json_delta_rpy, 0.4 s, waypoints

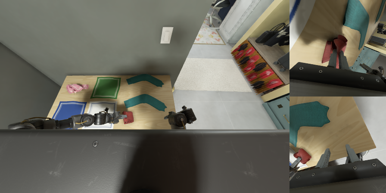R 310 -187 862, 13 32 -94, -34 -87 -35, 50. L 344 167 820, 27 -65 -71, 27 -65 71, 9. Base. Head 0 62. Camera 114 0 1612, 47 0 -88, 0 -100 0

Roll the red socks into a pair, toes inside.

{"right": {"position": {"x": 0.1, "y": 0.0, "z": -0.1}}, "left": {"position": {"x": -1.8, "y": 6.5, "z": -2.4}, "rotation": {"roll": -1.5, "pitch": -0.5, "yaw": -1.5}, "grip": 0.05}}
